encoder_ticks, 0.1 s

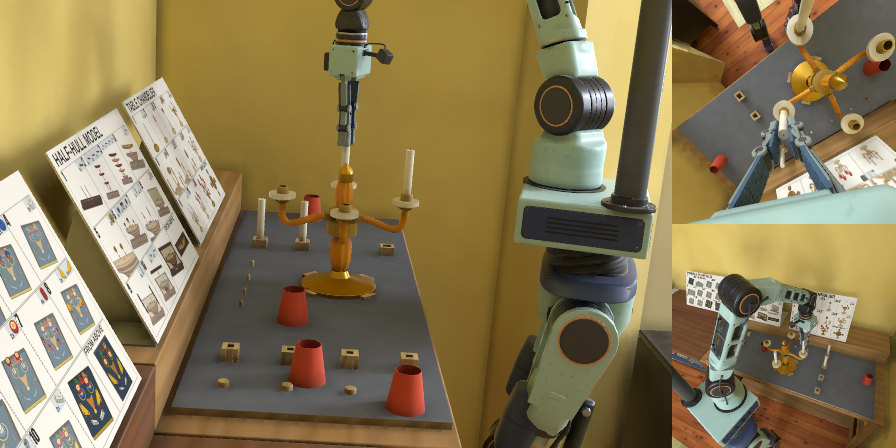R joints 35 21 27 105 -11 58 1, 473 -104 1098, -1 0 -100, 7 100 0, 14. Torso joints 440. Base. Camera 8 1759 1418, 24 -94 -26, -96 -26 6
2450,2283,2357,3243,1919,2704,2056,14,440,0,0,2048

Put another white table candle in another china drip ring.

2448,2289,2355,3250,1915,2691,2059,9,440,0,0,2048
